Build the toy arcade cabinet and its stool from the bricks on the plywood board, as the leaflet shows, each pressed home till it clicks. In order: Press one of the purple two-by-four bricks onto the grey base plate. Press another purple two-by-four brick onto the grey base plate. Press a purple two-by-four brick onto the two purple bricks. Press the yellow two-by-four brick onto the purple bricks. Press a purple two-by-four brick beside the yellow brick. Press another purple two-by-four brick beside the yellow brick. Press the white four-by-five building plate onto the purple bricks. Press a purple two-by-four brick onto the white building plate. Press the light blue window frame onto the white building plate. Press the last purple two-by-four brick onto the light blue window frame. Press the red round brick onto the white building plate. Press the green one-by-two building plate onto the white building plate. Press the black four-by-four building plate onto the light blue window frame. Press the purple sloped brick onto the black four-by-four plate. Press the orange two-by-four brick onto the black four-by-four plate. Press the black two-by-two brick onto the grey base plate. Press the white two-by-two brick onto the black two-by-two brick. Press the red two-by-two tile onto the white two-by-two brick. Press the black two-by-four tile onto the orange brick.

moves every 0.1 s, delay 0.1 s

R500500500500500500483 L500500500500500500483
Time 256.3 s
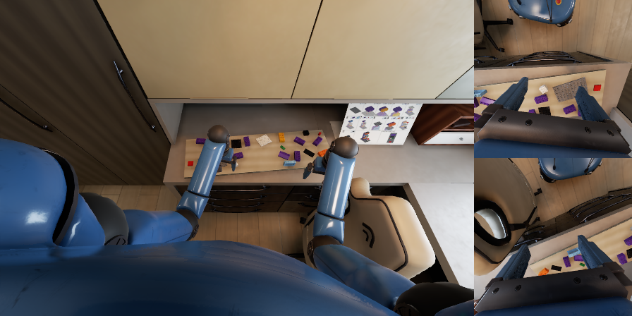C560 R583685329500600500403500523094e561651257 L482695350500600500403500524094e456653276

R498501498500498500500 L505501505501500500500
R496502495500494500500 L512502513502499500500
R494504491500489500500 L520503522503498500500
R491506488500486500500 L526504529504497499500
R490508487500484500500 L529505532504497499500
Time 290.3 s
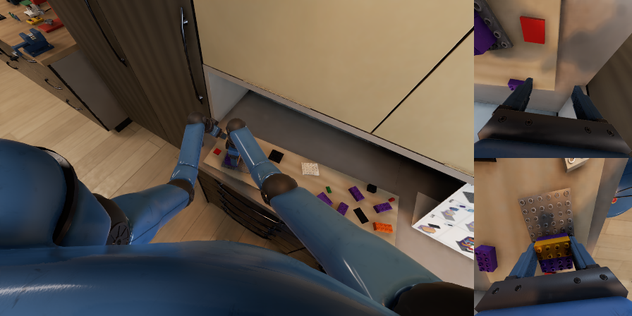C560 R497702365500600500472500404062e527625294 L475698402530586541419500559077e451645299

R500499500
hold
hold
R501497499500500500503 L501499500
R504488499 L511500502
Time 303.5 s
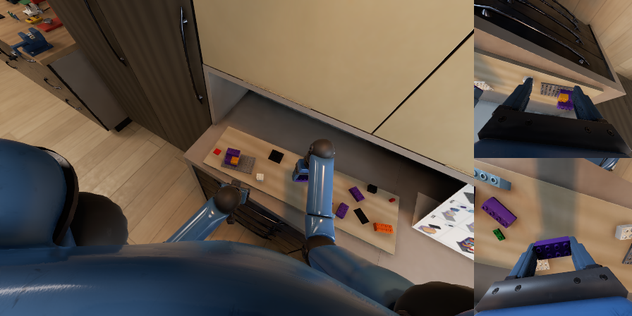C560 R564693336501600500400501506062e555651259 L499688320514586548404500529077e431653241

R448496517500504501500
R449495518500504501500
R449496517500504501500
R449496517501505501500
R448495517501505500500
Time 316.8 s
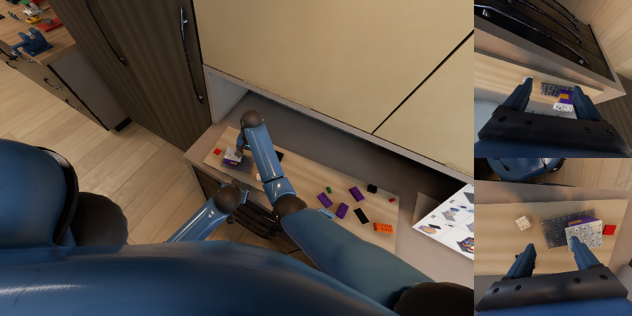C560 R513684356499600500406499534063e537639280 L499688320514586548404500529077e431653241

R548509474499505499500
R548509474500505500500
R548509474500505500500
R548509474500505499500
R548509474500505499500
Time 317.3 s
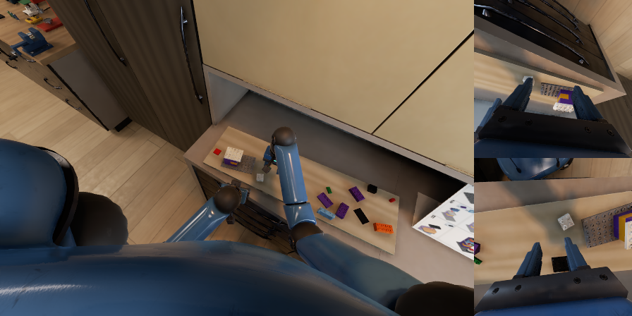C560 R540689341499600500410499543045e549649264 L499688320514586548404500529077e431653240

R547509474499505500500
R547508474499505500500
R548508474500505499500
R548509474500505499500
R547509475500504499500
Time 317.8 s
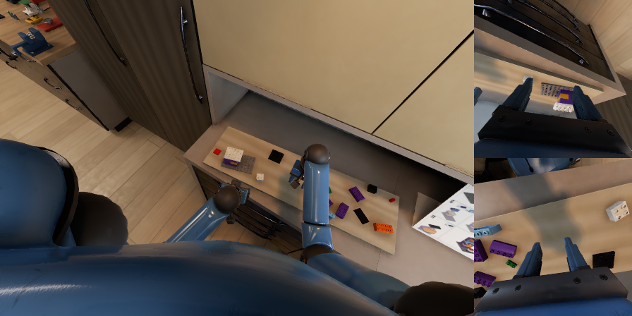C560 R566693327500600500414499551045e556654250 L499688320514586548404500529077e431653240

R547508475500504499500
R548508474500505499500
R548508474499505500500
R547508475499505500500
R545508476500505499500
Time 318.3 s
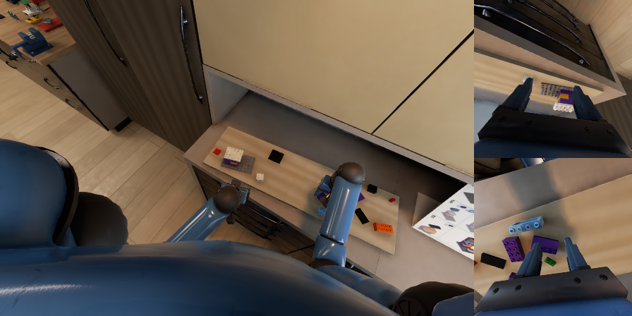C560 R592698312499600500419499559045e559655242 L499688320514586548404500529077e431653240

R542507478500504499500
R532505484500503499500
R521504489500502499500
R511502495
hold
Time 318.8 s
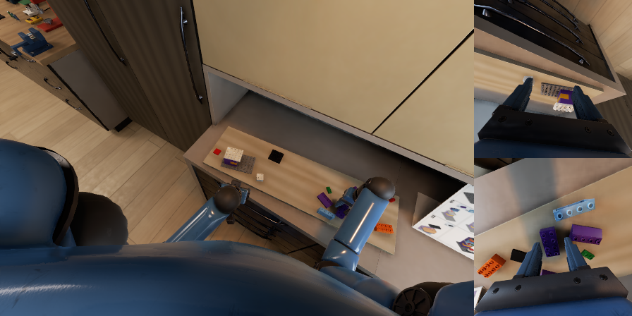C560 R611702302500600501423499564045e561655240 L499688320514586548404500529077e431653241

hold
hold
R500506501500499500500
R500513502500497500500
R500515501
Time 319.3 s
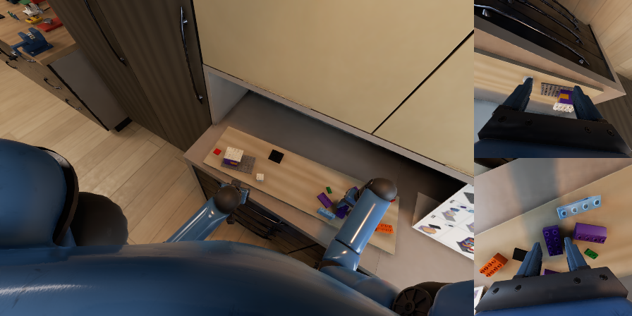C560 R612704302500600500422500563045e562655241 L499688320514586548404500529077e431653241

R500513501
R499508500
hold
hold
R500500500500500500474
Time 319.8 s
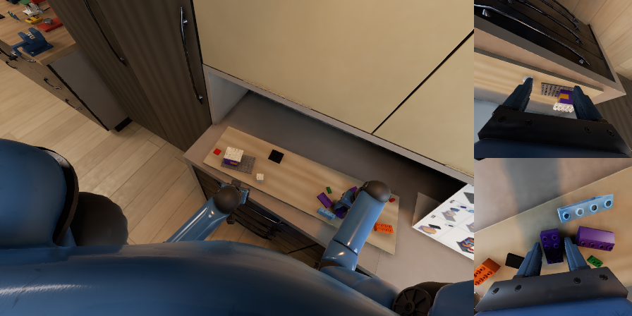C560 R612708302500600500422500562045e562655240 L499688320514586548404500529077e431653241

hold
hold
hold
hold
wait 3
R496486502
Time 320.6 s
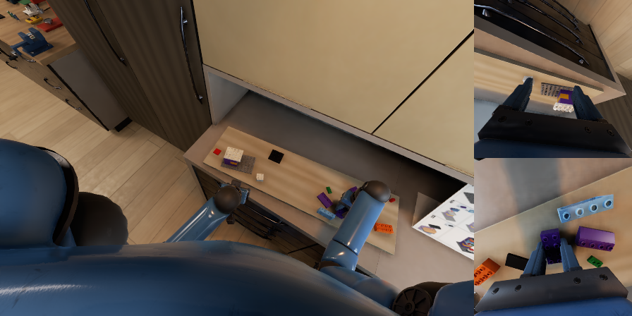C560 R612708302500600500422500562030e562655240 L499688320514586548404500529077e431653240

R490473505500499500500
R475475513500498500500
R461482520500496500500
R453487524500496500500
R452489525500496501500
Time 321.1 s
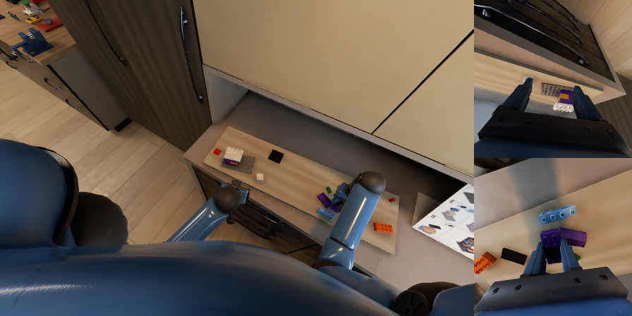C560 R599698309501600500419501559030e559655241 L499688320514586548404500529077e431653241

R452489525500495501500
R452489526500495501500
R451490526500495501500
R451491525500495501500
R451492526500495500500
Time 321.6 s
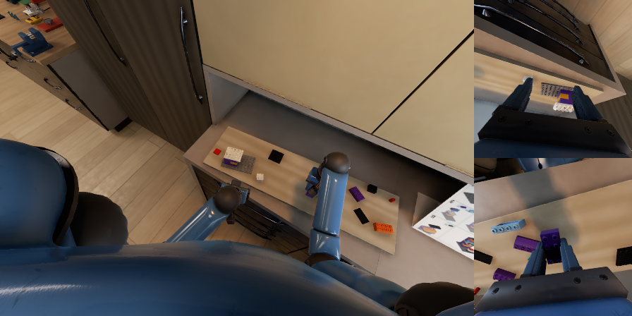C560 R575693321501600500415501552030e557654246 L499688320514586548404500529077e431653241

R452493526500495500500
R452494526500495501500
R451495526501496501500
R451496526501496501500
R451496525500496501500
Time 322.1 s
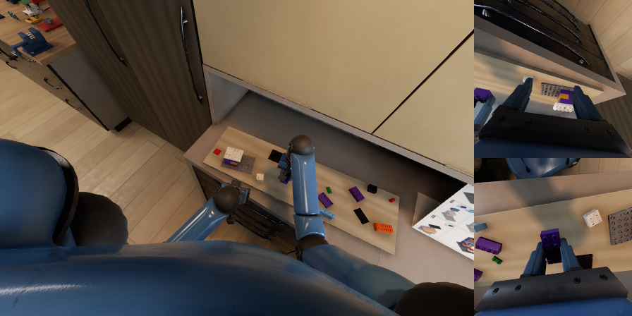C560 R546689337501600500410501544030e550650261 L499688320514586548404500529077e431653240

R451496525500496500500
R451497526500496500500
R451498526501496501500
R452498526501496501500
R452499525500496500500
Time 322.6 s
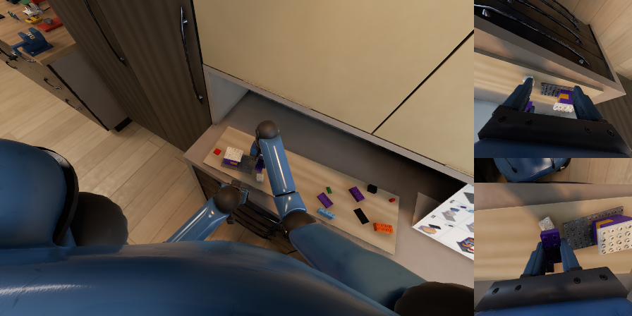C560 R519687351501600500407501536030e539641277 L499688320514586548404500529077e431653240

R452499525500496500500
R453500525501496501500
R455500524501496501500
R464500520501497501500
R475499514501498500500
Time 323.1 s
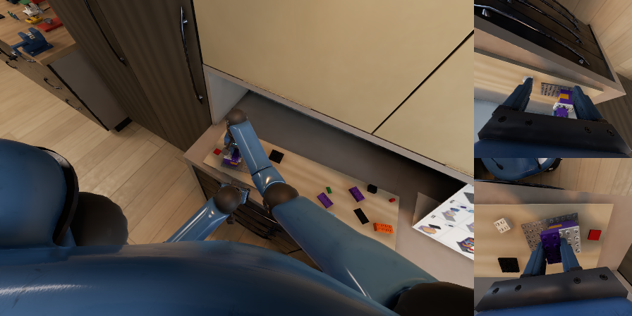C560 R494687364501600500404501529030e525624292 L499688320514586548404500529077e431653240

R487500507
hold
hold
hold
hold
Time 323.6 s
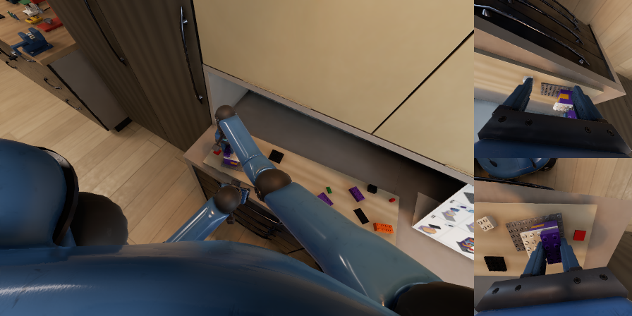C560 R489688367501600501404500528030e522621295 L499688320514586548404500529077e431653241

hold
R500502501
R501504502
R501504501
R500504500
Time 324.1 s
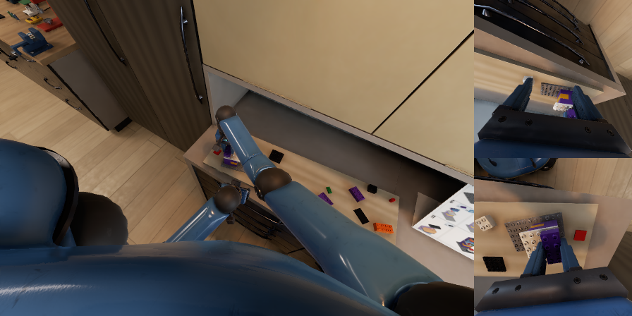C560 R489689368501600501404501528030e522620295 L499688320514586548404500529077e431653240

R500504500
R500504500
R500506499
R501509498499500500500
R502514497
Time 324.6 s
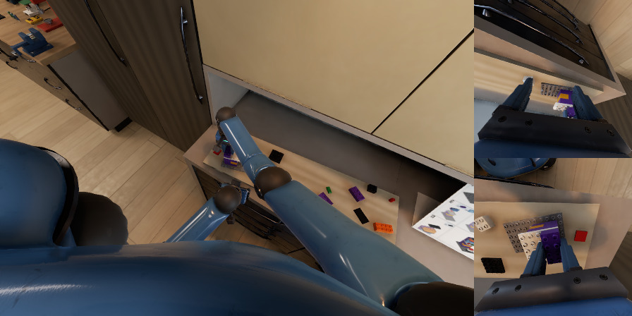C560 R489690368501600501404500528030e522619296 L499688320514586548404500529077e431653241

R503519496498500499500
R503519496
hold
hold
R502509498499500500500
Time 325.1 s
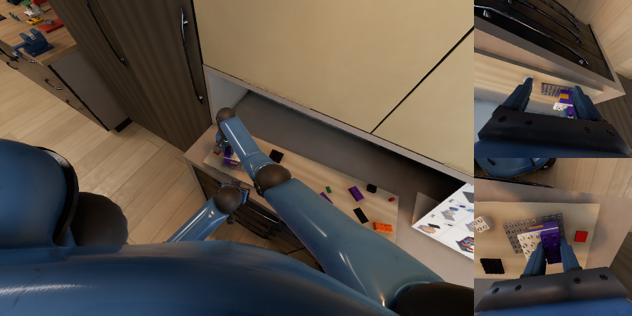C560 R489691369500600501404500528030e522618298 L499688320514586549404500529077e431653242

R500501499499500500511
R500500500
hold
R500500499
hold
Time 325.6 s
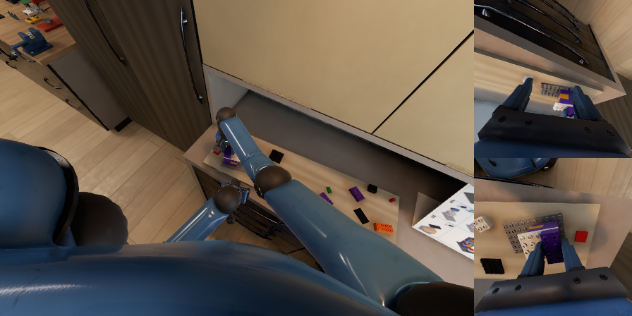C560 R489691368500600500404500528041e522619296 L499688320514586548404500529077e431653241

hold
R500497500500499500500
R499486496501497500500
R499475491501493500536
R505476486500488500500
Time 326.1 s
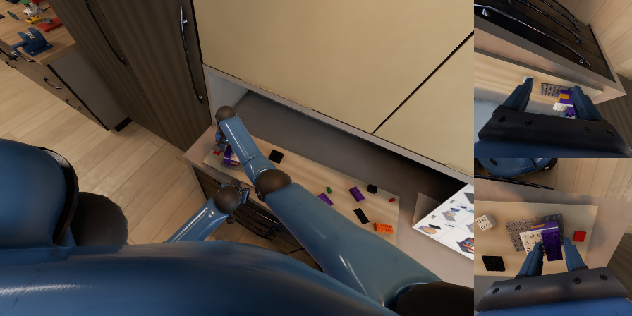C560 R488685366500600501403500523041e523623293 L499688320514586548404500529077e431653240

R514483483500484500500
R530493481500482500500
R544502480500482500500
R550507479500482500500
R551508479500482500500
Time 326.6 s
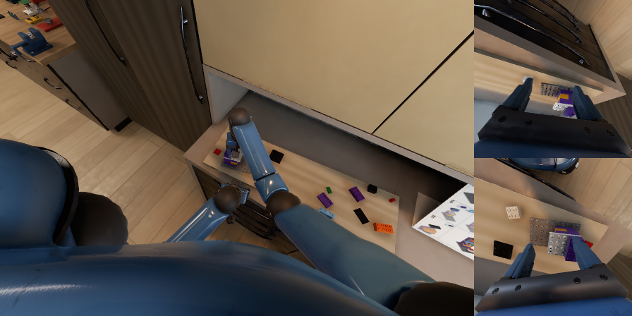C560 R503681357500600502400500494077e531634284 L499688320514586548404500529077e431653240

R551508480500481499500
R550509481500481499500
R549509481500481499500
R549508481500482499500 L501498500
R550508481500482499500 L505487501
